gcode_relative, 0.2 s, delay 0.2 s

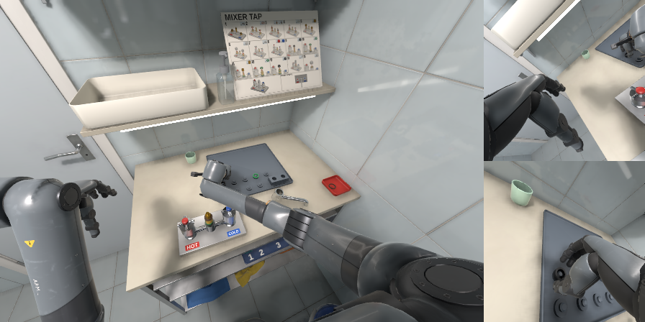R 688 -75 37, 3 -1 -100, 90 -43 3, 41, tips 17 18 123, 26 75 125, 6 76 124, -13 40 67. L 468 267 272, 0 0 -100, -100 0 0, 96, tips 17 13 122, 29 -106 123, 6 -107 125, -18 -107 121. Base. Camera 131 -22 681, 71 -19 -68, -26 -96 0

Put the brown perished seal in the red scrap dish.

T1 G91 G1 X-18.3 Y7.7 Z34.0 A0.1 B-0.1 C5.7 S40.7
